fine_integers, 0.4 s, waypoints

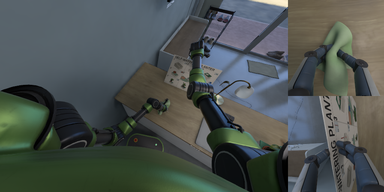R 825 -315 259, 4 -29 -96, -93 34 -14, 3, tips 0 -8 145, 12 9 147, -12 14 146. L 475 -107 28, 50 -23 -83, -50 -87 -7, 8, tips 0 8 144, 12 -14 149, -12 -20 144. Base. Head 11 62. Camera 97 12 886, 46 9 -88, 19 -98 0
82453,-31469,25924,16822,-24663,3931,253,0,-846,14460,1151,865,14654,-1152,1368,14648,47538,-10710,2782,28222,-7835,8713,781,0,804,14365,1151,-1391,14904,-1152,-1984,14365,0,0,0,1953,10816

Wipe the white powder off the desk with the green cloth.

82442,-31452,25649,16810,-24761,4140,0,0,1457,13059,1151,-44,14353,-1151,-431,13862,46874,-12315,2351,28210,-7862,8675,0,0,-1159,13291,1152,1247,13707,-1151,-1333,14190,2,-4,3,1947,10817
